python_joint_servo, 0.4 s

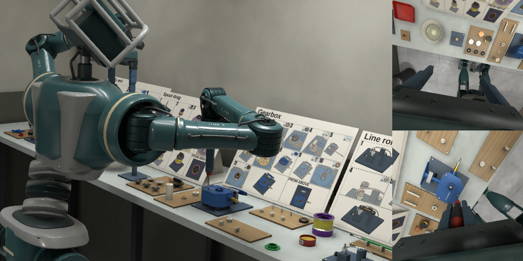R joints 87 36 -78 114 -88 100 -55, 395 -107 935, 0 1 -100, -73 -68 -1, 20. L joints 144 61 -107 113 -54 109 -126, 330 276 1131, 0 0 -100, 0 -100 0, 110. Torso joints 327. Base. Camera -811 -1435 1416, 64 74 -20, 76 -64 5
right.servo_j([1.514, 0.620, -1.367, 1.983, -1.543, 1.737, -0.956])
right.gripper.move(0.020)
left.servo_j([2.512, 1.073, -1.860, 1.971, -0.944, 1.898, -2.204])
left.gripper.move(0.110)
torso.move(0.327)
base.move(0.000, 0.000, 0.000)

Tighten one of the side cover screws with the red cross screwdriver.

right.servo_j([1.520, 0.625, -1.389, 1.990, -1.550, 1.722, 0.006])
right.gripper.move(0.000)
left.servo_j([2.510, 1.073, -1.862, 1.973, -0.946, 1.895, -2.203])
torso.move(0.328)
